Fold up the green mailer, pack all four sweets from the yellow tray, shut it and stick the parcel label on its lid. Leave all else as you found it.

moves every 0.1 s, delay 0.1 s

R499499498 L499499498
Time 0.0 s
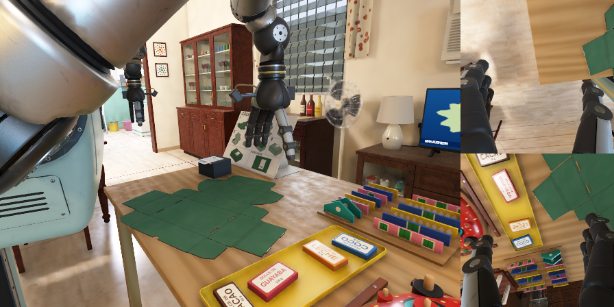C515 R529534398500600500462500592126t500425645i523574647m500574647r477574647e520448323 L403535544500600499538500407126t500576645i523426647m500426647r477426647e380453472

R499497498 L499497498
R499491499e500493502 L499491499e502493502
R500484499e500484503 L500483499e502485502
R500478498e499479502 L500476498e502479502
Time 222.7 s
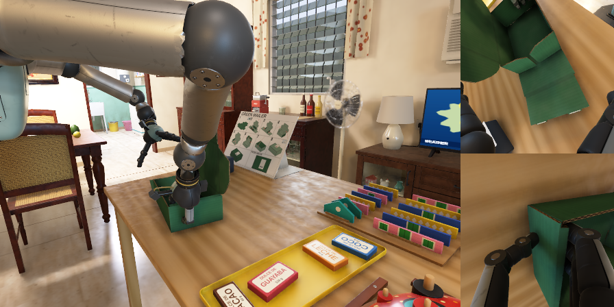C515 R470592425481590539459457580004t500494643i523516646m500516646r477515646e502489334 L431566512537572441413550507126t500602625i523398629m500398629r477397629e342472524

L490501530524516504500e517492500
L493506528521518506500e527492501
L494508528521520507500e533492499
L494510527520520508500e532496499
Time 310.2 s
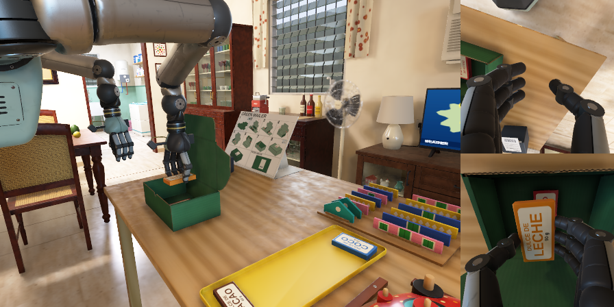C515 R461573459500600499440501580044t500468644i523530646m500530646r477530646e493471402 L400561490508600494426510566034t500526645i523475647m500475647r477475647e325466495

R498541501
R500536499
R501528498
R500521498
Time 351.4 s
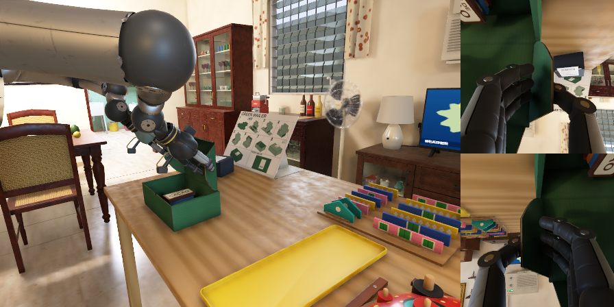C515 R485558440556569545438499578012t500483646i523512646m500512646r477513647e483491347 L448558489562569537448501585010t500516645i523487646m500488646r477487646e364487519

R485499516499505500500e496488548 L510498480e546487478
R488499516e496485537 L511498484501498501500t500498500r500500501e534485482
R492499515t500503499r500501500e496488527 L511499487t500496499e525488486
R494499512499500499500t500504499e497493519 L509499490e518493489
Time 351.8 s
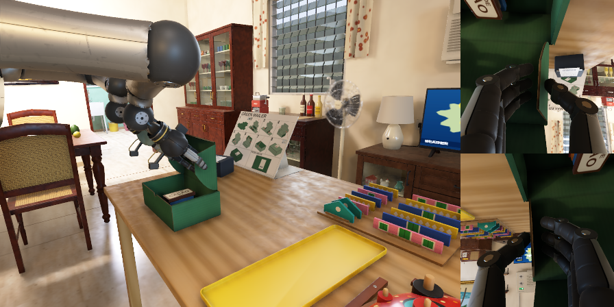C515 R480558447559569542443499582014t500482645i523514646m500514646r477513647e481486363 L453557482560569541443501582016t500519646i523486646m500486646r477486646e379481512

Re498496510 Lt500494499e509496495
Rt500505499
L500500499t500494499
Lt500495498
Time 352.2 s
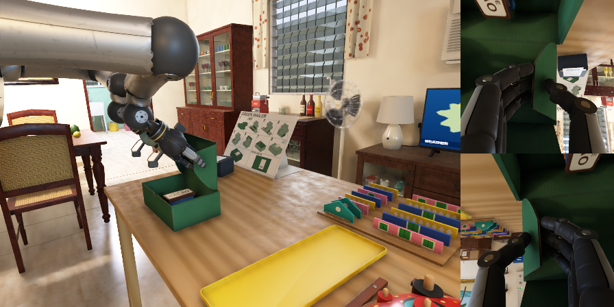C515 R479558449559569541443500582013t500483645i523514646m500514646r477514647e481485365 L454557480559569541443500582014t500517646i523485646m500486646r477486647e381480510

Rt500504498 Lt500495498
Lt500495498i500501501
R499499499500499500500t500501498i500503500m500502500r500503500 L498499498t500498498i500499500m500497500r500497499
R499499498500498500500t500496499i500506500m500506500r500506500e502494495 L496499497500498500500t500503498i500495500m500494500r500494499e506496497
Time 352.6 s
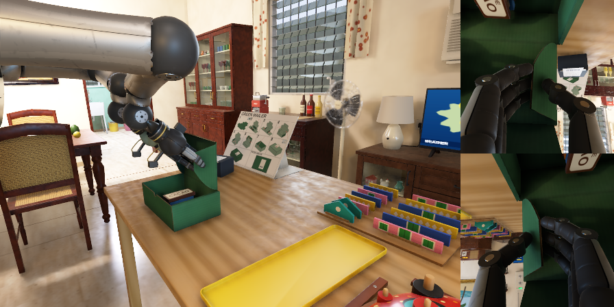C515 R479558449559569541443500582012t500485645i523514646m500514646r477514647e481485365 L454558480559569542443500582012t500516645i523485647m500486646r477486647e381480510

R499498495500498500500t500491499i500509500m500509500r500509500e503493493 L493498497500497500500t500509499i500491500m500491500r500490500e508492495
R498496490t500487499i500511500m500511500r500511500e503496491 L489496499t500514499i500489500m500489500r500489500e504489498
R495491484500497500500t500483499i500512500m500512500r500512500e504495483 L483491499500502500500t500517499i500488500m500488500r500488500e494480503
R488482475501492500500t500481499i500512500m500512500r500512500e507489467 L473481496500507499500t500519499i500488500m500488500r500488500e483474513
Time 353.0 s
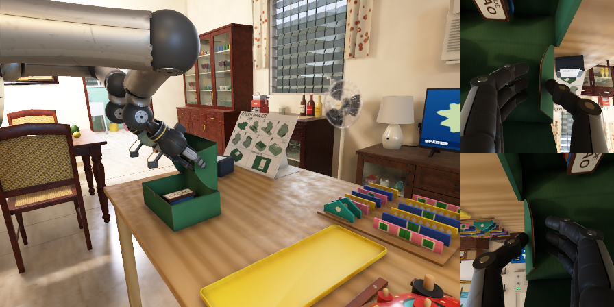C515 R479557446558570543440500580031t500475644i523524647m500524646r477524647e482482361 L451557479558570543441500581031t500525644i523476647m500476646r477476646e382474509

R486480472501488500500t500481499i500511500m500512500r500512500 L469479495500511499500t500520499i500489500m500489500r500488500e467484521
R493487478502487499500t500488500i500508500m500508500 L477488500501513498500t500514500
R501496486503487499500t500498501 L486497506501514498500t500503501
R505500490503487499500t500503501 L491501509501513498500t500497501
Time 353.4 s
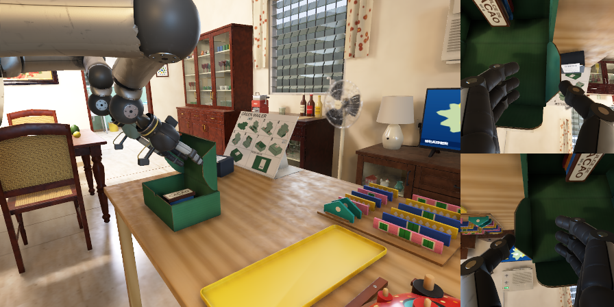C515 R475551436550568554428499569061t500457643i523536647m500536646r477536647e484481337 L441550479566568533455501589062t500544643i523465647m500465646r477464646e363472520

R506499490503486498500t500505501 L491501509500513497500t500495501i500499500
R506499489503485498500 L490500509500514497500t500496501
R507499488504484498500 L489499511501516496500
R509500487505483498500 L490500513501518495500
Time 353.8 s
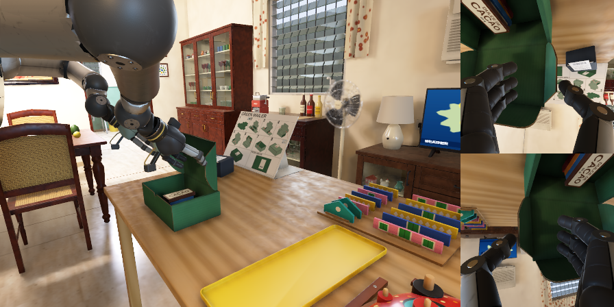C515 R478551432539565565415499553058t500461644i523537647m500537646r477537647e478484312 L437551482573565519474501596058t500540645i523463647m500464646r477463646e333478527

R510501487505482498500 L490500514501519494500
R514503488506479498500 L492502517500521494500
R521505489507474499500 L495505524500527493500
R529506491509470499500 L499506530499531492500
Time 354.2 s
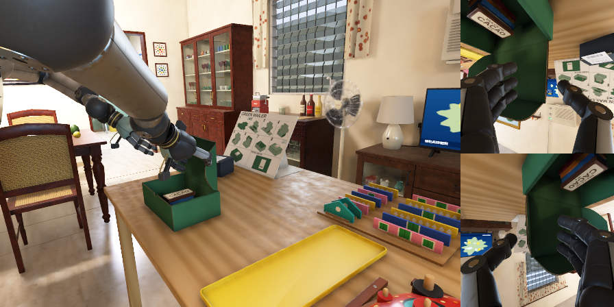C515 R482552427520558579403499525058t500461645i523537647m500537646r477537647e470484297 L434551488581559496504501600057t500539645i523463647m500464646r477463646e311481525

R536507498510469500500 L507507536497531491500
R541509505509469501500 L515509539496531491500
R539509509508471502500e523506547 L519509536496529492500
R534508510508474502500e523508555 L519507530496526493500
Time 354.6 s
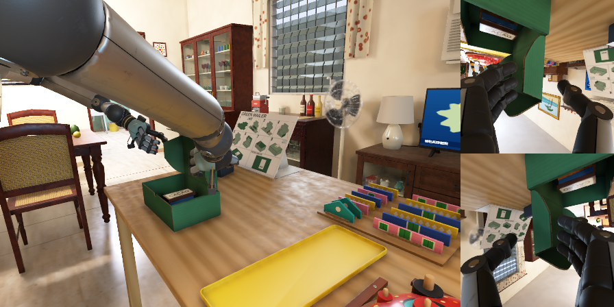C515 R498555427482547586402499480058t500461645i523537647m500537646r477537647e476486307 L438554503577547457548501588057t500539645i523463647m500464646r477463646e318483526

R525506512507477502500e519511560 L519505521497523494500e557509504
R506505522506482501500 L523506500497518495500
R489505531504488501500 L527505481498513496500
R479504524502494501500 L517504472
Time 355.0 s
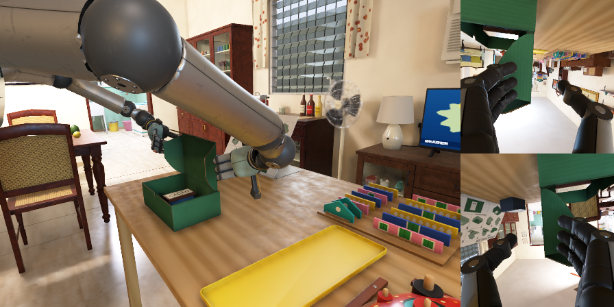C515 R505558436454538580413500450058t500461645i523537647m500537646r477537647e482491330 L449558507563538433573500568057t500539645i523463647m500464646r477463646e340487526

R477500513 L507500473500501500500
R477498510 L504498474500500500500
R479498514 L509498475
R483499519 L513499479r500499501
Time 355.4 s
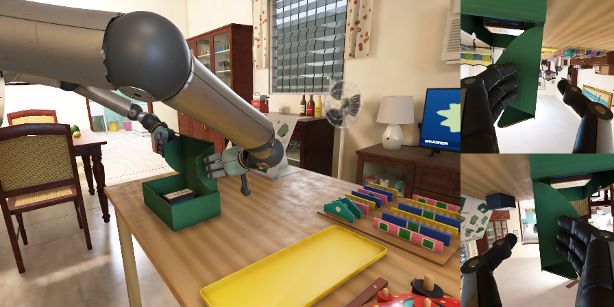C515 R496558443451537579415500448058t500461645i523537647m500537646r477536647e482492331 L453558496561538430575500566057t500539645i523463647m500464646r477464646e342488525

R487500519 L515500483
R492500511 L509500490
hold
hold
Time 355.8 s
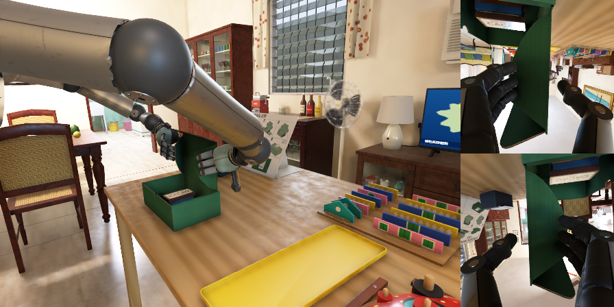C515 R492559449451537579415500448058t500461645i523537647m500537646r477537647e482493333 L458558491561538430575500566057t500539645i523463647m500464646r477462647e345489525

Lr500501500
hold
Lr500502500
R500499500
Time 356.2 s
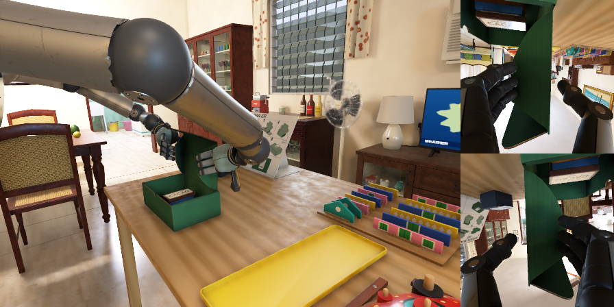C515 R491559449451537579415500448058t500461645i523537647m500537646r477538647e482493333 L457558491561538430575500566057t500539645i523463647m500464646r477462647e345489525

hold
hold
R498499500 L500499498
R492499501t500504500i500496500m500496500r500496500 L499500492t500496500i500504500m500504500r500501500
R486499503t500507500i500493500m500493500r500493500 L499500486t500493500i500507500m500507500r500500499
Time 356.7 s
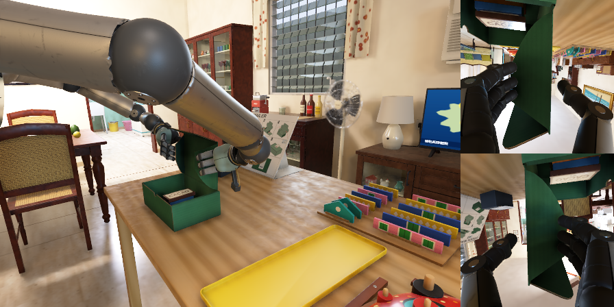C515 R491559449451537579415500448058t500461645i523537647m500537646r477538647e482493333 L458558490561538430575500566057t500539645i523463647m500464646r477463647e344489525

R488499506t500510500i500490500m500490500r500499500 L503499488t500490500i500511500m500510500r500499500
R493499509t500512500i500488500m500488500r500502500 L507499492t500488500i500512500m500511500
R497499511t500512500i500488500m500488500 L509499494t500501500i500512500m500512500
R499500510t500512500i500488500m500492500 L509499495t500503500i500512500m500498500
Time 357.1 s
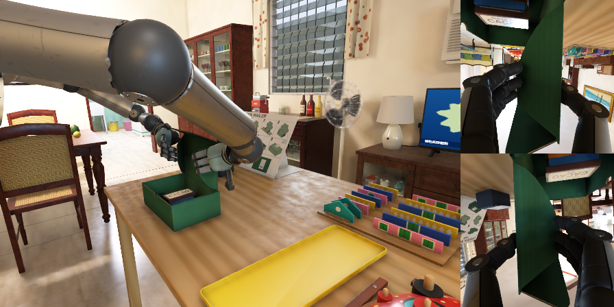C515 R487558452451537579415500448038t500471645i523526647m500527647r477536647e482493335 L459559486561538430575500566041t500530645i523475647m500472647r477462647e347490524

R499499509t500498500i500488500m500502500 L509499496i500512500m500496500
R498499509t500503499i500499499m500497499r500498500 L508499496t500494499i500501499m500502499r500502500
R498499508t500510496i500498498m500493498r500493499 L508499497t500491499i500499499m500506500r500503500
R499499507t500522492i500496497m500488497r500488498 L507499498m500507499
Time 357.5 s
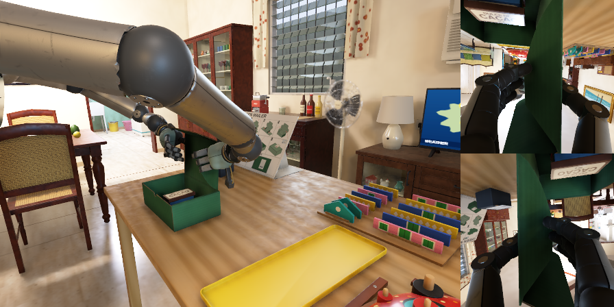C515 R487559456451537579415500448031t500475645i523517646m500524647r477536647e482494338 L463558484561538430575500566040t500532645i523483647m500473646r477462647e350490523

R500499506t500522491i500492497m500488497r500488498 L506499498t500494499r500503500
R500499505t500518493i500489497m500488497r500489498 L505499499t500495499i500502499m500503499r500503499
R500499503t500511496i500488497m500489497r500492499 L503499500i500503499m500504499
R500498501t500508498i500487497m500489497r500494499 L500498501t500497500i500504500m500504500r500503500
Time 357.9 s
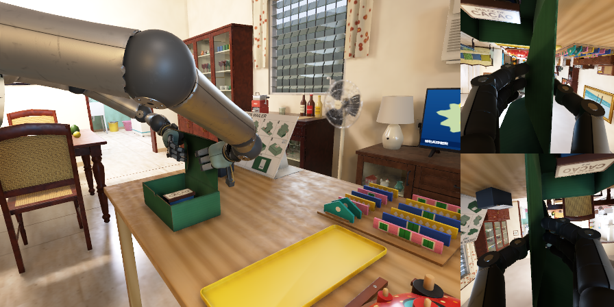C515 R488559459451537579415500448006t500491639i523513644m500515645r477523644e482495340 L466559484561538430575500566028t500524644i523481646m500478646r477466646e352491523

Rt500509497m500488496r500495499 Lt500496499i500504500m500504500
Rt500511497i500488496 Lt500496499i500504500m500504500r500503500
Rt500512496i500488496r500497500 Lt500495498i500504499m500505499r500504499
Rt500513495i500488495m500488496 Lt500494499i500504499m500505499r500504499
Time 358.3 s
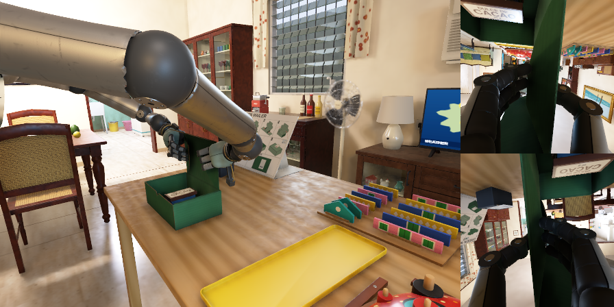C515 R488559459451537579415499448005t500490641i523511645m500513645r477518644e482495341 L466558484561538430575500566021t500520643i523484646m500481646r477469646e352491523

R499499499i500487495r500498500 Lt500494499i500505499m500505499r500504500
Rt500514494i500486494m500486495r500497499 Lt500495499m500505499r500504500
Lt500494499i500505499m500506499r500504500
Lt500493498i500505499m500506499r500504499
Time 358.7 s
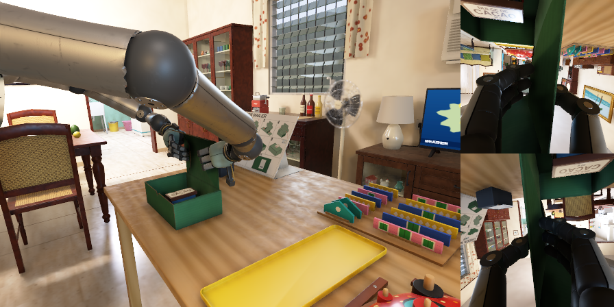C515 R488559459451537579415499448005t500490642i523511646m500513646r477517644e482495341 L466558484561538431575500566013t500516642i523488645m500485645r477473646e352491523

Lt500493498i500506499m500506499r500504500
Lt500492498i500506499m500506499r500505500
Ri500486494m500485494r500496499 Lt500491497i500506498r500504499
L498499498t500490496i500507498m500507498r500504499
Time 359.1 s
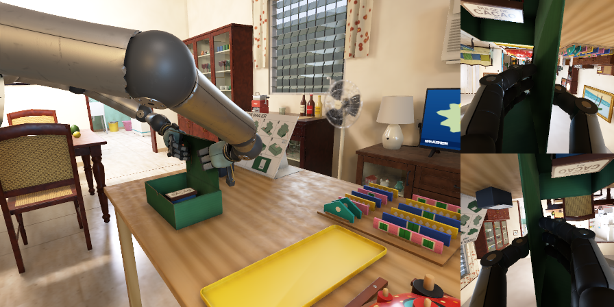C515 R488559459451537579415499448005t500491642i523510646m500513646r477517644e482495341 L466558485561538431575500566008t500513642i523491646m500488646r477478646e352491523

Lt500488496i500508498m500508498r500504499
Lt500488495i500508497m500508497
Lt500487495i500509497m500509497r500503500
Lt500486493i500510496m500510496r500503499
Lt500485493m500511496r500503499
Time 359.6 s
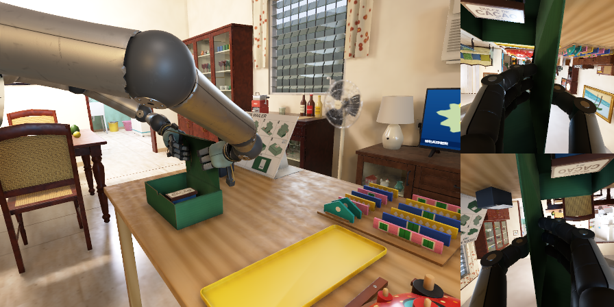C515 R488559459451537579415500448005t500491642i523510646m500513646r477517644e482495341 L466558484561538430575500566007t500513643i523491646m500488646r477483644e352491523

Lt500484493i500511496r500503499
Rt500513494r500495498
Lt500483492i500512496m500512496
L500499498t500482491i500513495m500513495r500503499
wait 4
R498499499t500507497i500494497m500492497r500497499 L498499498t500490496i500506498m500507498r500501500
R497499497t500501500i500499500m500499500r500499500 L496499497t500500499i500501500m500501500r500501500
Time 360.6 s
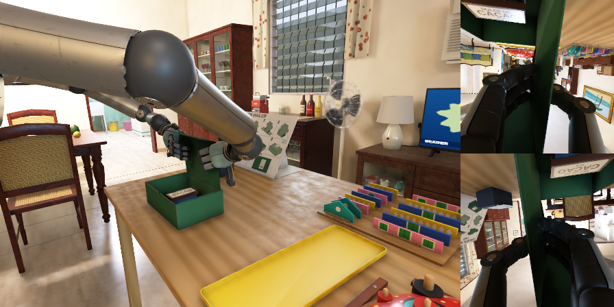C515 R488559459451537579415500448005t500490643i523509646m500513646r477517644e482494340 L466558484561538430575500566006t500512643i523491647m500488646r477484644e352491523

R498499493t500499500i500501500m500501500r500501500 L493499499t500501500i500499500m500499500r500499500e499497501
R501499488 L489499504
R509499479t500499500i500501500m500501500r500501500 L482499514t500500499i500498500m500499500r500498500
R515499470t500500499i500502500m500501500r500501500 L475499523m500499500r500498500
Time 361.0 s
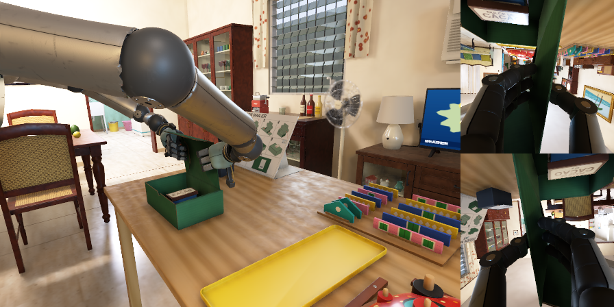C515 R489559454452537579415500448010t500487644i523510646m500515646r477519644e482494336 L461558487561538431575500566011t500515644i523490647m500487647r477482644e348489524

R521499462t500496499i500506500m500505500r500505500 L469499531t500504500i500495500m500494500r500495500
R524496458498501499500t500488500i500513500m500509500r500511501 L463499534500499500500t500510501i500488500m500488500r500488501
R521476460488507494500t500484501i500515501m500512500r500515502 L452501528503494503500t500516501i500485500m500486500r500484502
R515456465477512489500t500483502i500516501m500513500r500515502 L443504518505489505500t500512501i500486500m500490500r500489502
